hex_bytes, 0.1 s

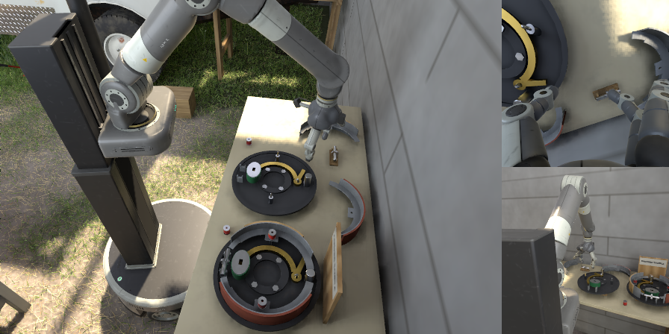R 227 724 795, 2 100 5, 56 -5 83, 90, tips 0 -62 176, 30 119 162, 0 52 178, -30 124 157. Base. Camera 827, 0 73 69, 100 0 0

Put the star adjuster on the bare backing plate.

7668B783F80F8186E06D58008197F4800800800800800800800800800800800800
